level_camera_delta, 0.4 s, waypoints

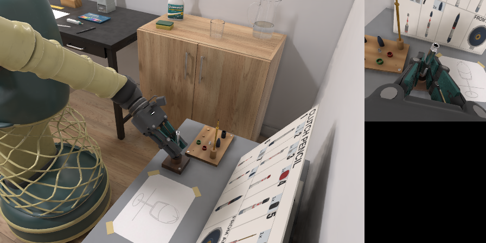R 7 572 606, 70 54 -46, -55 0 -84, 16. Base. Camera 642, 3 62 79, 100 -4 0

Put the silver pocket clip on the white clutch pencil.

R500496499500500500485 B500500500
